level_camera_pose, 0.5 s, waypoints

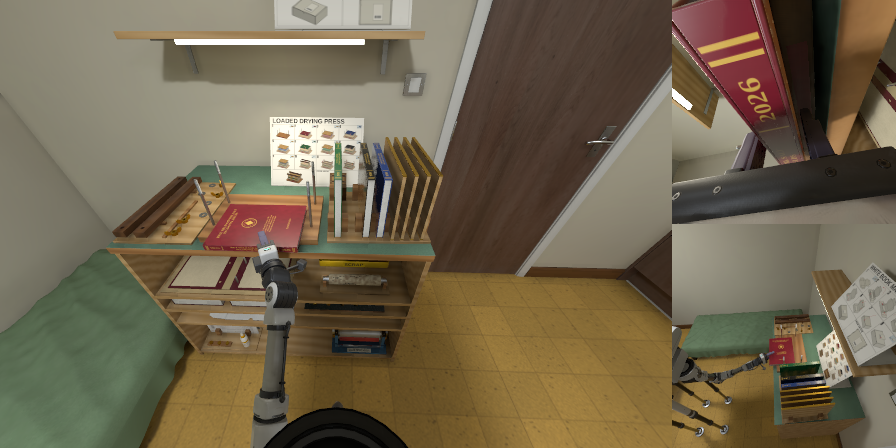R -230 508 546, -42 1 91, 0 100 -1, 38. Base. Head 0 39. Camera 552, 0 63 78, 100 0 0
R442627386458501591500600499038 B500500500 E500500

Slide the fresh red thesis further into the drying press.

R439627370464504593491599492045
